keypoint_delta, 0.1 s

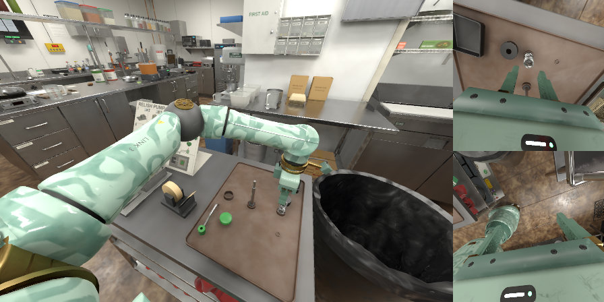R 521 199 -91, 0 100 0, 85 0 -52, 110. L 187 402 332, 0 100 0, -42 0 -91, 40. Base. Head 31 34. Camera 496, 0 56 83, 100 0 0

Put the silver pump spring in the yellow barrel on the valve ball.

R499500500 L510511497503500501503498501 B500500500 E499500
